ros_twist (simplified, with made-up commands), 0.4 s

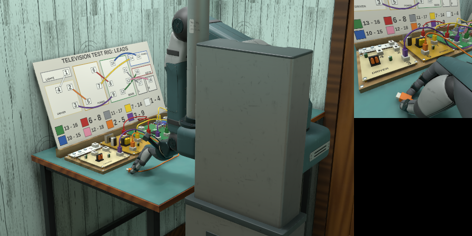R 81 540 13, -45 50 -74, 74 67 0, 2, tips 16 34 124, 16 59 125, 6 44 67. Base. Camera -1020 -550 698, 73 60 -31, 63 -77 0

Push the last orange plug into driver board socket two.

twist: {linear: {x: 0.013, y: 0.007, z: -0.003}, angular: {x: 0.60, y: 0.46, z: -0.31}}
gripper: {position: 0.001}
thumb: {thumb_x: 0.000, thumb_y: 0.000, thumb_z: 0.000}
index: {index_x: 0.000, index_y: 0.000, index_z: 0.000}
middle: {middle_x: 0.000, middle_y: 0.000, middle_z: 0.000}
cmd_vel: {linear: {x: 0.000, y: 0.000}, angular: {z: 0.000}}
